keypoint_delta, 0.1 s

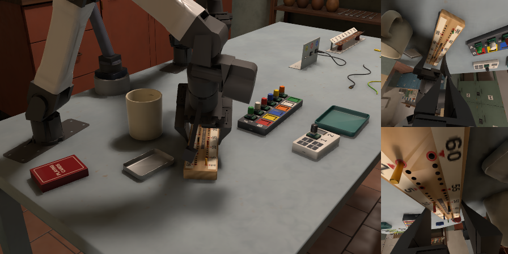R 28 423 752, 5 82 57, -100 0 9, 64. L 48 297 853, 9 77 -64, 99 0 14, 13. Camera 441, 0 46 89, 100 0 0

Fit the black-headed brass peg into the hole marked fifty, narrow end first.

R501493500494502499503501498 L500500500495500499504500501
